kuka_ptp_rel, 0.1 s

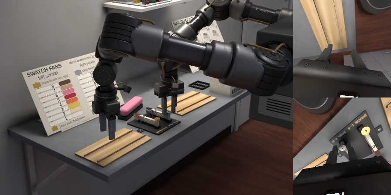R joints 105 -5 -131 83 -50 20 -151, 544 -27 56, 0 -1 -100, 48 88 -1, 29. L joints 111 38 -128 96 -64 13 -149, 548 340 110, 0 0 -100, -90 43 0, 60. Torso joints 686. Base. Camera -303 1290 743, 55 -75 -37, -81 -59 0

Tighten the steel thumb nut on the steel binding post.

R: PTP_REL {A1 -0.64, A2 0.46, A3 1.23, A4 -0.35, A5 -1.40, A6 -0.50, A7 5.74}
R: GRIP(17.4)
L: PTP_REL {A1 -0.02, A2 -0.04, A3 0.00, A4 -0.05, A5 0.00, A6 0.02, A7 0.00}
